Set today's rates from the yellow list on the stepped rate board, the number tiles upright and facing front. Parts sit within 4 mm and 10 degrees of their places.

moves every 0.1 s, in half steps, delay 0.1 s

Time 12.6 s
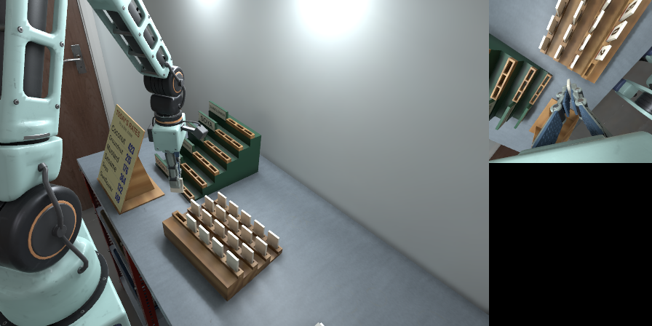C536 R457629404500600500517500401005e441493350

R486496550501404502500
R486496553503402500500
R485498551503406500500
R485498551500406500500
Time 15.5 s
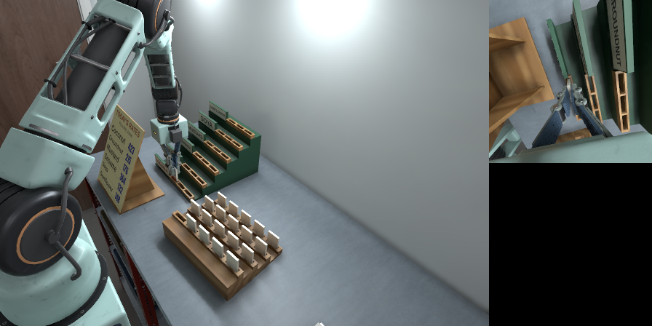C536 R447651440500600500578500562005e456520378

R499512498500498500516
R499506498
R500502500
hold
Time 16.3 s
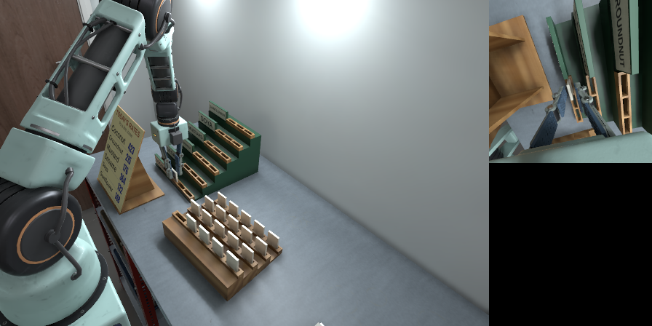C536 R447650440500600500578500563022e456520377

R506426488500498500500
R519420466500496500500
R530428445500496500500
R540442426498496501500
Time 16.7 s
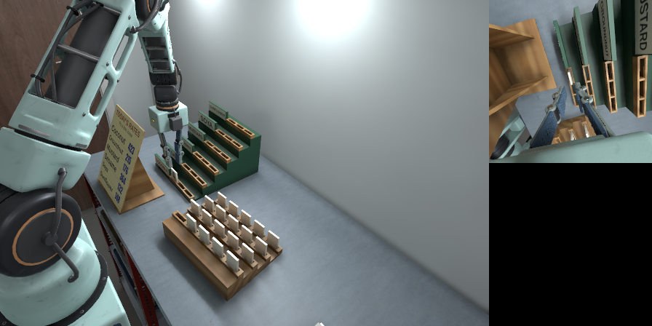C536 R451634433500600501576499565022e457508366

R543460416498494501500
R548474410497494500500
R546482411497494500500
R548490410498496501500
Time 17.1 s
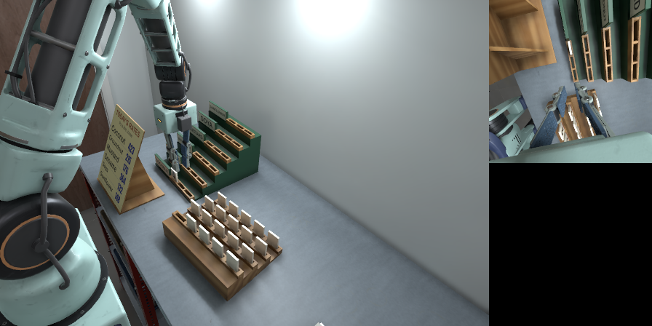C536 R459627417500600500574499567022e458499353

R548498410500496500500
R543510416499494498500
R535518433
R521524460498498501500
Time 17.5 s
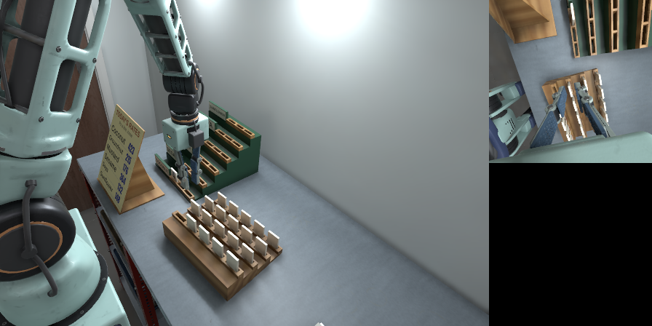C536 R469628398500600501571499570022e459493340

R509524485
R502518496
R500510500
hold
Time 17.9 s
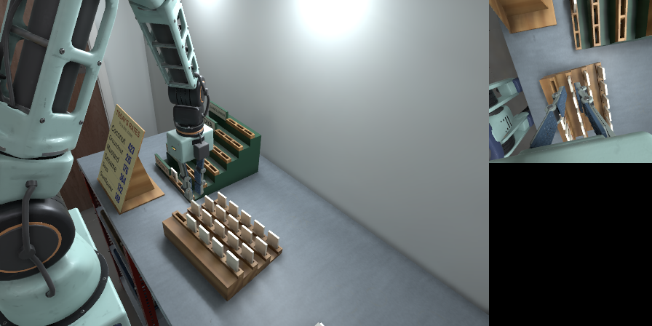C536 R471632394500600500571500571022e461494340

hold
hold
hold
R502518499
R503536497
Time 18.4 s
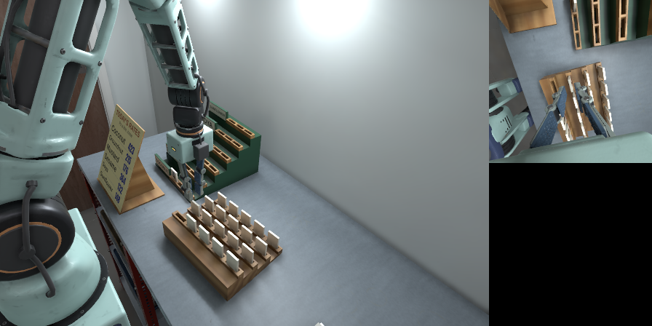C536 R471633394500600500571500570022e461494340

R502548499
R500548500
R500538500
R502522499499500498478
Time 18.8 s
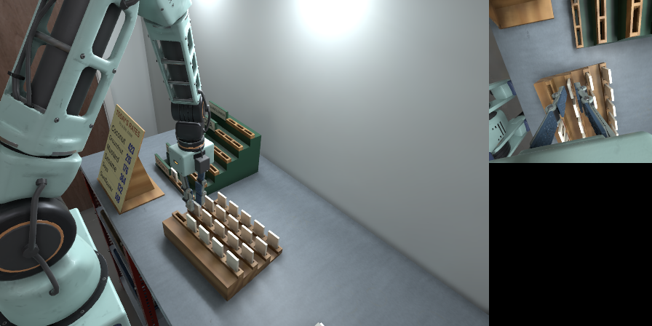C536 R471644394500600500571500571022e466499348

R500508500
hold
hold
hold
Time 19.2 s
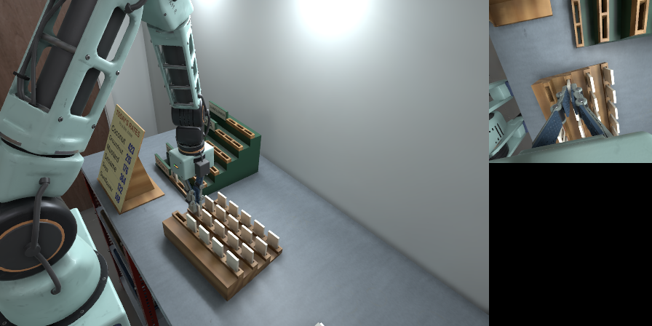C536 R471645394500600500571500571005e466500349

R500500500
R500498500
R500488500
R500474503500504500500
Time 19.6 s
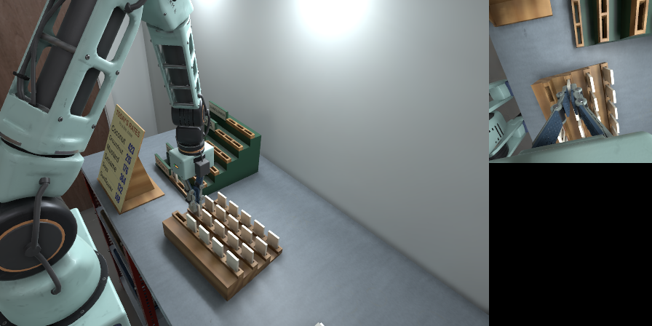C536 R471644394500600500571500571005e465499348

R492466519500524500500
R484466534500546500500
R482474538500568500500
R485486535500584500500
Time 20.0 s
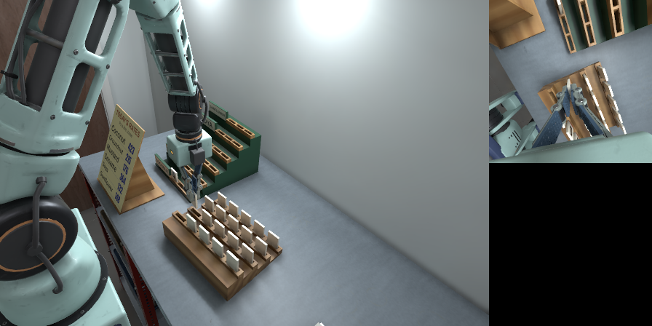C536 R469637400500600500590500544005e460497348

R487494531500588500500
R486494530500590500500
R485494533500592500500
R485496533500592500500
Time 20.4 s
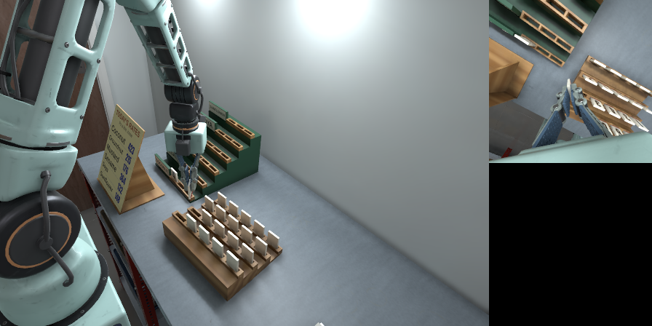C536 R466635407500600500597500478005e453497353

R487496531500590500500
R487496531500590500500
R486496530500590500500
R486496530499592498500
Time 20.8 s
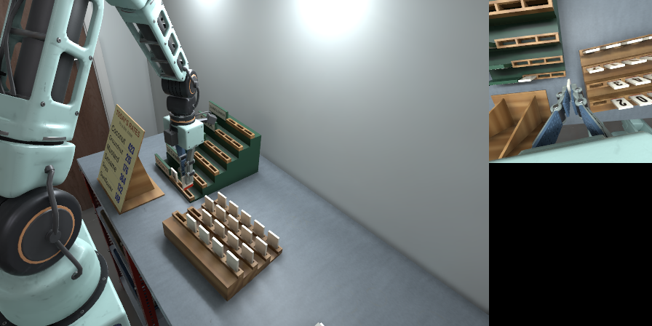C536 R463634414499600500561500420005e447499358

R486498530499590498500
R487498531502590499500
R487498531502590499500
R487500531500590500500
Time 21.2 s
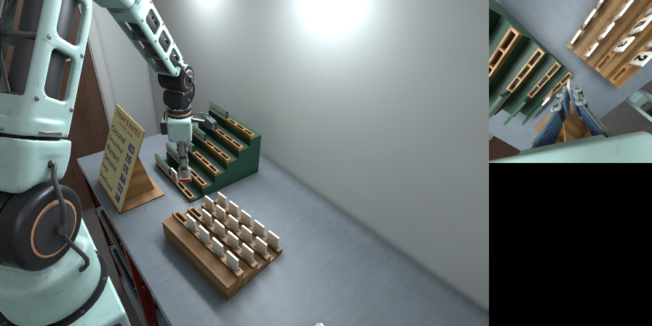C536 R460634420500600500505500400005e441500362

R485502533500590500500
R485502533500588500500
R483508537500582500500
R483514537500568500500
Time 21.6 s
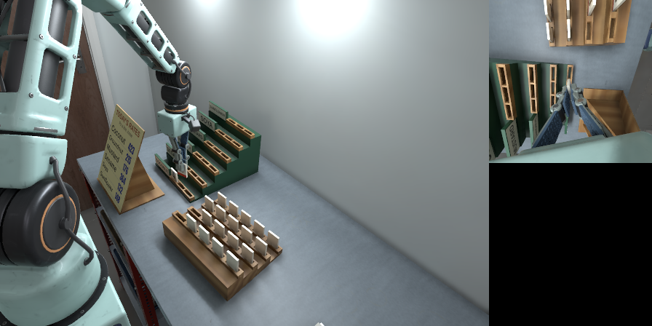C536 R456634428499600500436500423005e432505369

R489520527502542499500
R494522512502516499500
R500518503
R500510500500500500500
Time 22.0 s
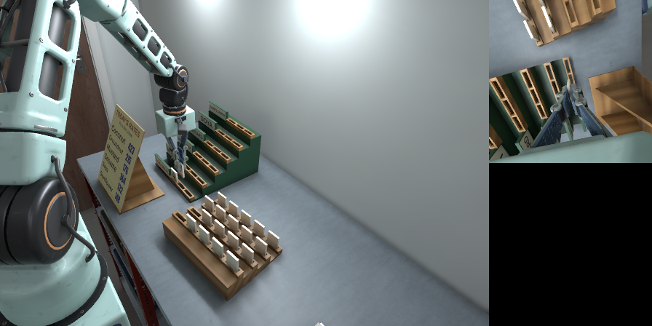C536 R454638432500600500422500437005e429508372

R500504500
R500502500
hold
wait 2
R497512497
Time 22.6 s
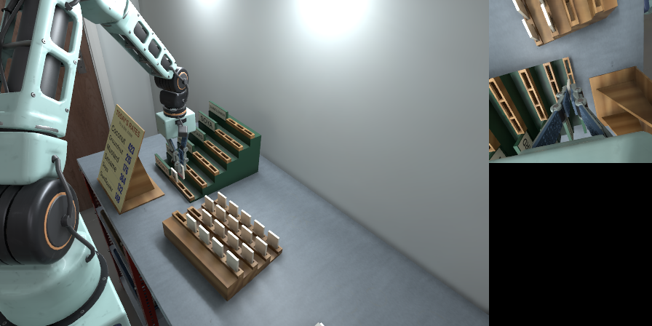C536 R455640432500600500422500437005e430509373

R495522497
R496524498
R497522500
R499526498
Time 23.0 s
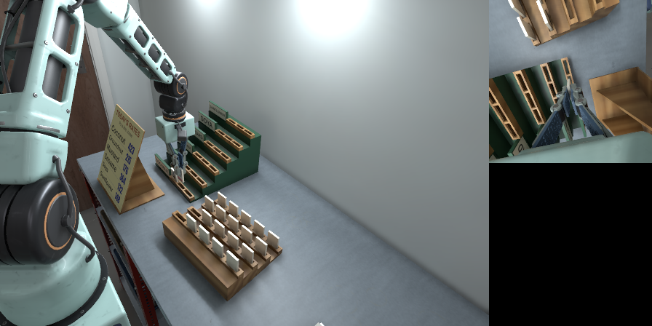C536 R454643432500600500422500437005e430511375

R500532500
R500534500
R500526500
R500518500
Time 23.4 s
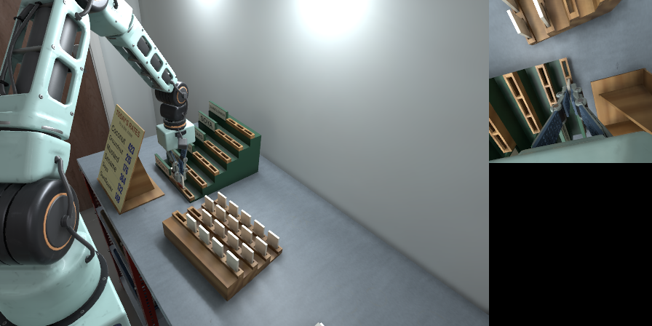C536 R454650431500600500422500437005e430514378

R500512500500500500516
R500508500
hold
R500500500
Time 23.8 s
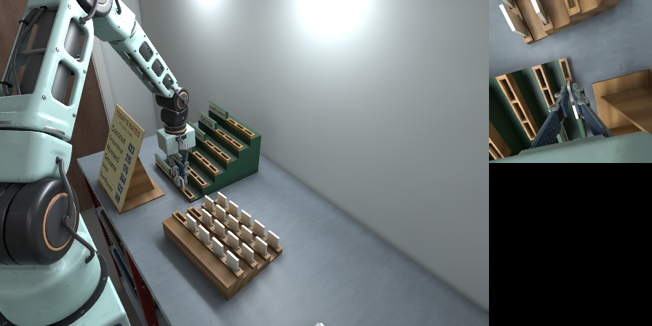C536 R454653431500600500422500437022e431516379

R500496500
R500488500
R502474499
R505454491
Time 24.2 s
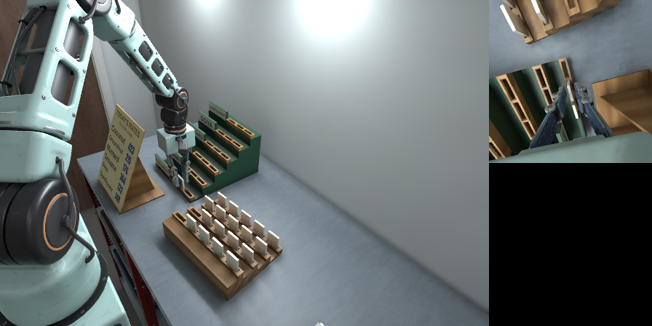C536 R454652431500600500422500437022e430515379

R512438477500498500500
R526440453498496501500
R541450433498496501500
R549460421500496500500
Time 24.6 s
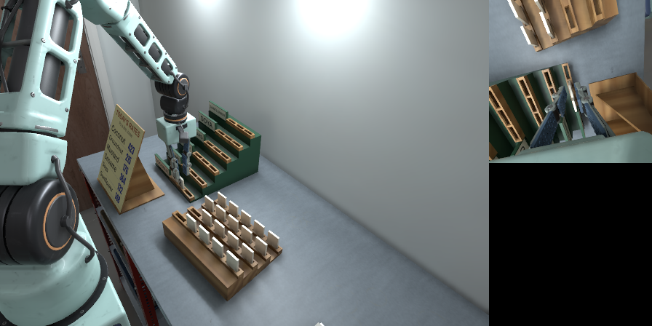C536 R458639424500600500423500436022e432504368

R550464418500494500500
R550470416497494500500
R550474416497494500500
R550478416
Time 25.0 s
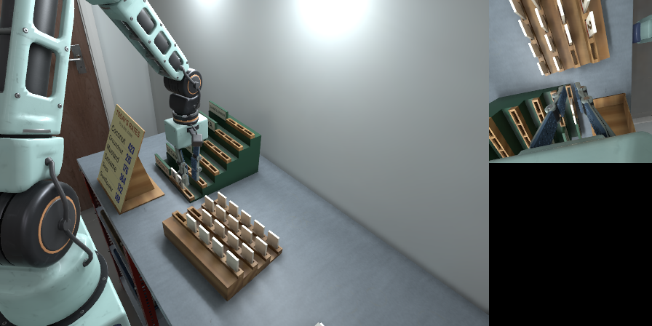C536 R469632406500600500426500433022e437495355

R551482414500496500500
R545492422500494500500
R536502437
R522514464497498500500
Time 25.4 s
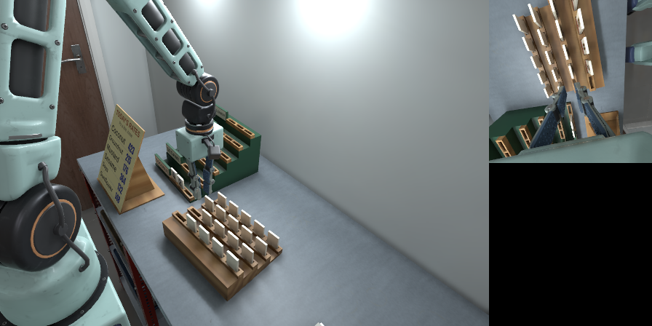C536 R479629388500600501429501430022e442491345

R509520485
R502516499
R500510500
hold
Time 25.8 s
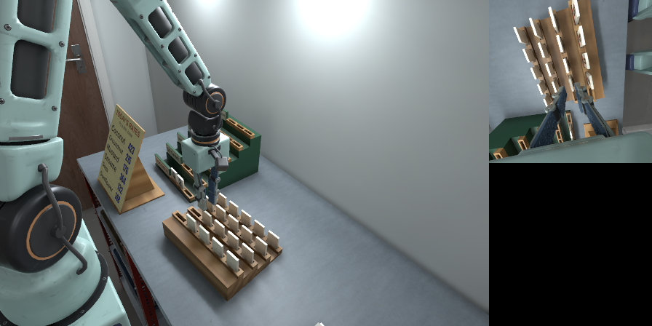C536 R481632385500600500429500430022e443492347

hold
hold
R497516500
R496536501
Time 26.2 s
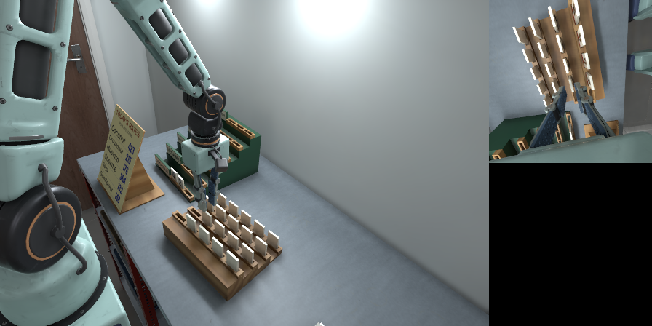C536 R481633385500600500429500430022e443492348

R496548501
R497550500
R499538498
R500522500500500500478
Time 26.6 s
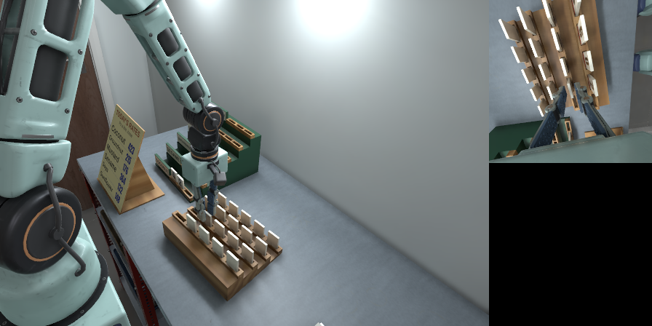C536 R480644385500600500429500430022e448497355

hold
R500502500
hold
hold
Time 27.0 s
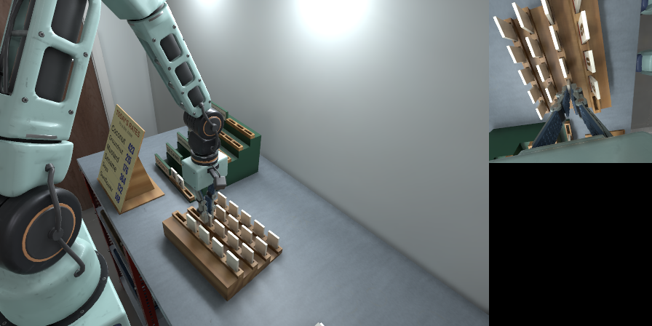C536 R480645385500600500429500430005e448498356

hold
R500498500
R500486500
R500472503500496500500
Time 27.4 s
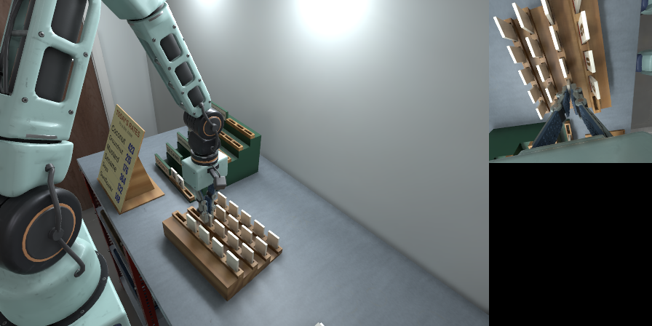C536 R480644385500600500429500430005e448498356

R493458516500474500500
R484454531500450500500
R479466538500428500500
R481482536500414500500
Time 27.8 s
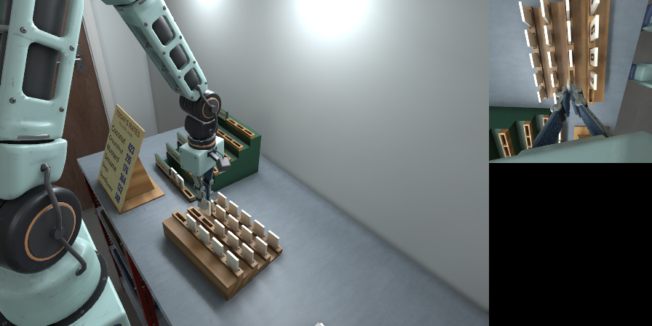C536 R478635389500600500450500414005e445494351

R482490538501406502500
R483492537501406502500
R482494535501406502500
R481496536500406500500
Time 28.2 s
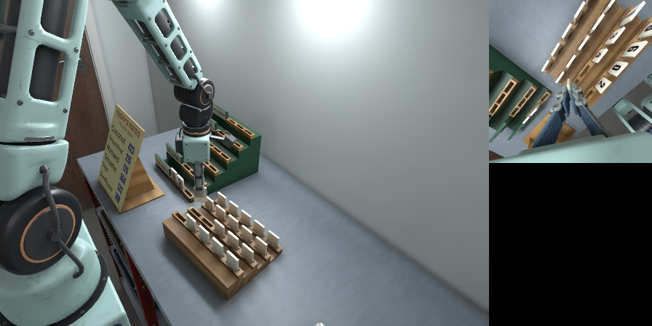C536 R474633397500600500518500402005e446494350

R482498538500406500500
R481498536501404502500
R481498536501406502500
R481500536501406502500
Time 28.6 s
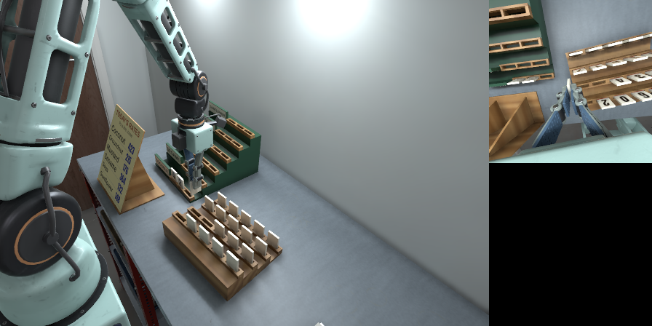C536 R470632406500600500578500438005e450496352

R481502536501406502500
R482502538503406500500
R482502538503404500500
R481506536500408500500
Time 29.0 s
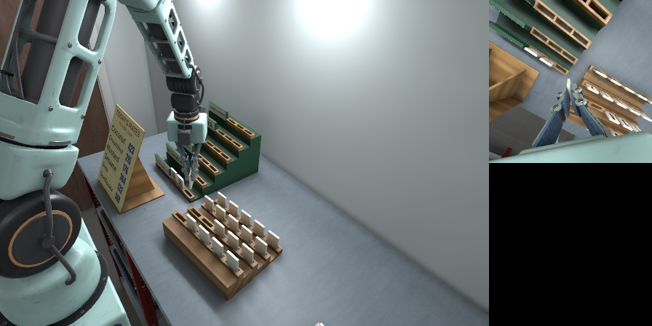C536 R466633414500600500600500505005e454498354

R479512540500414500500
R479518543502426499500
R486522530503456500500
R493524513
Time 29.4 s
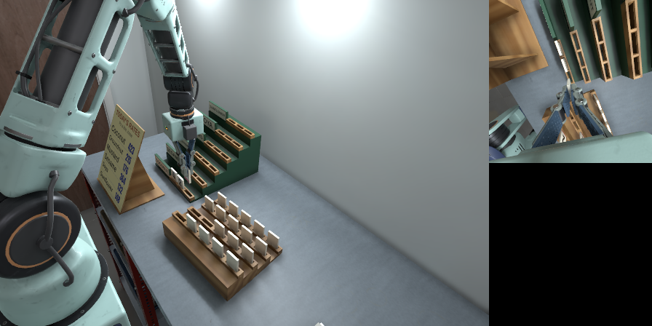C536 R461636422500600500580500560005e458503359

R497518503501498502500
R499510498500500500500
R500506500
R500504500
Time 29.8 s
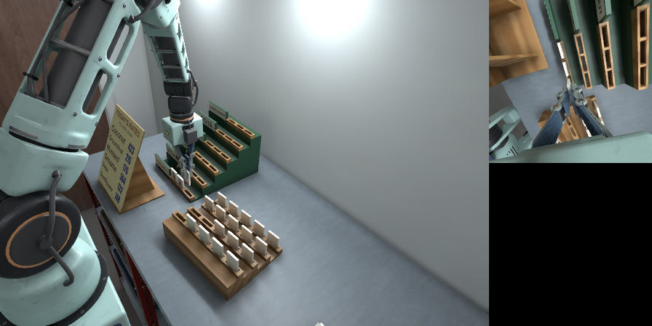C536 R461639423500600500578500563005e460506362

hold
hold
R500520497
R502538496
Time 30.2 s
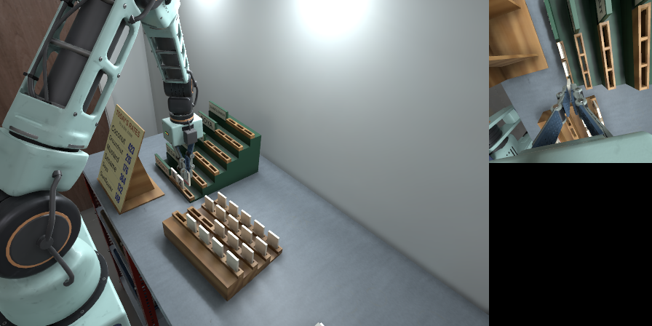C536 R461641423500600500578500563005e460507363

R503542497
R500538500
R499532498
R500526500
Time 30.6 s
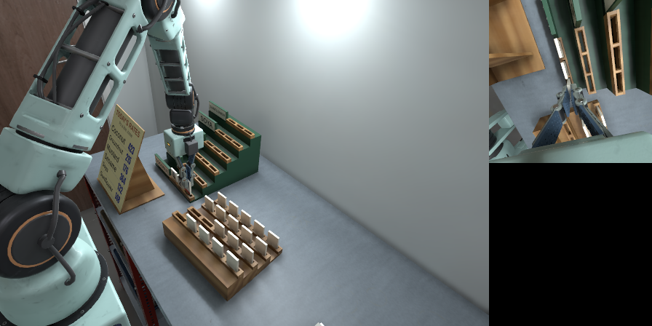C536 R461649423500600500578500563005e461511367

R500520500
R500514500500500500516
hold
hold
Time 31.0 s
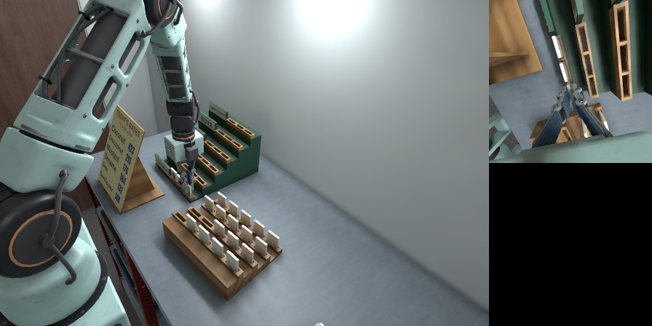C536 R461653423500600500578500563012e461513369

hold
R500498500
R500488500
R502472499
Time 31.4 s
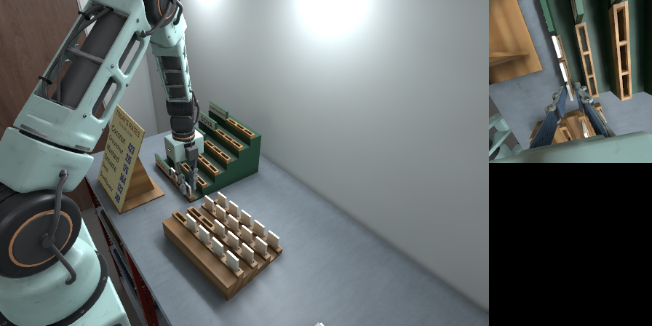C536 R461652423500600500578500563022e461513369

R505448491
R512432480500498500500
R530434458500496500500
R545446435498496501500
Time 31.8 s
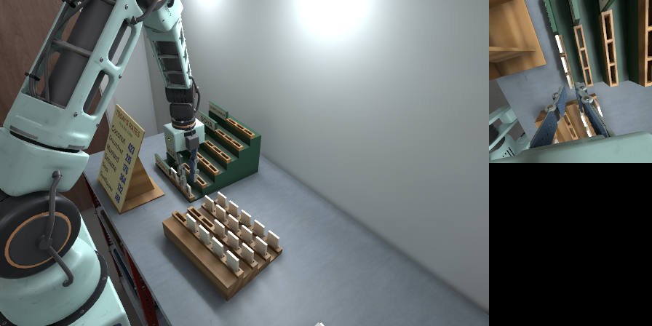C536 R463640420500600501577499563022e461506362

R555458422498496501500
R555468419500496500500
R555474416499496498500
R557478415497496500500
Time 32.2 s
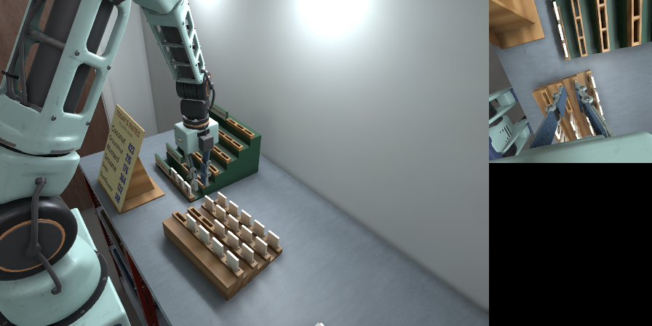C536 R476631400500600501575499566022e462495343

R557484415498496501500
R559488414498494501500
R559490414
R560494415499496498500
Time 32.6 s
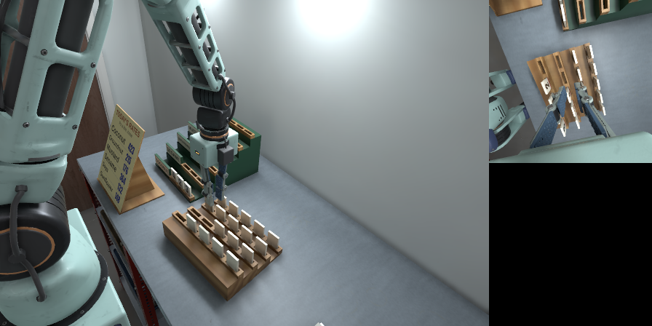C536 R487628383500600501573500568022e463492333

R553502423499496498500
R544510433499496498500
R525518461
R510522484
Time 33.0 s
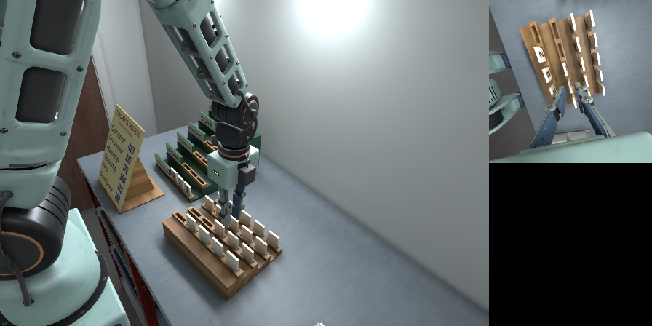C536 R498630367500600501571500570022e465491324

R503516497
R500508500
R498504501500500500500
hold
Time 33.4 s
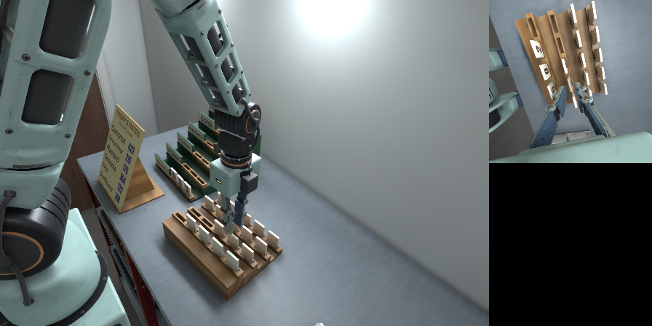C536 R498632366500600500571500571022e466492325

R501500502
hold
R500502500
R500516497
R502534496
